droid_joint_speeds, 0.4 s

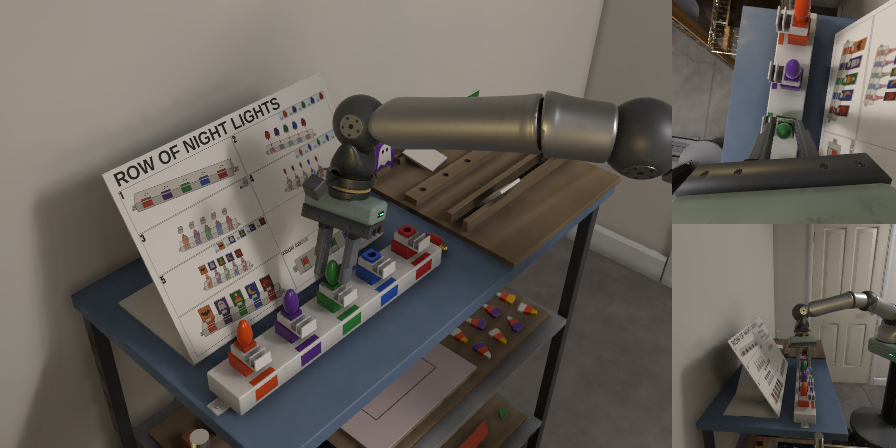R joints -22 68 -38 41 56 77 -84, 762 194 960, 8 33 -94, 97 -22 0, 30. Torso joints 538. Base. Camera 493 1015 1703, 24 -76 -61, -95 -30 0

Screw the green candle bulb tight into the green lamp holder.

[0.12, 0.12, 0.07, -0.31, -0.05, 0.20, -0.20, 0.85, 0.000, 0.000, 0.000, 0.000]
